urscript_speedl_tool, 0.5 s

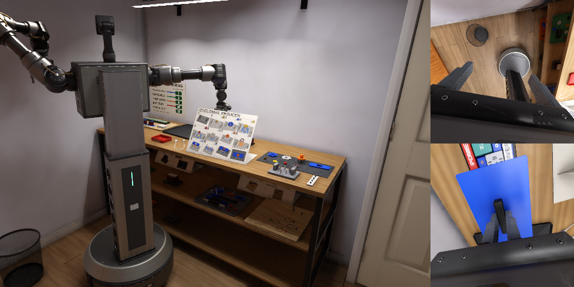R 49 518 1959, 0 100 0, -57 0 -82, 15. L -989 201 1654, 0 100 0, 82 0 57, 110. Base. Camera 639, 1 32 95, 100 -2 0

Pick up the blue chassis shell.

speedl(in_tool([0.218, -0.006, 0.036, 0.01, 0.00, -0.02]), a=5) # right
rq_move(240) # right
speedl(in_tool([0.000, 0.000, 0.000, 0.00, 0.00, 0.00]), a=5) # left
rq_move(0) # left
set_base([0.000, 0.000, 0.000])
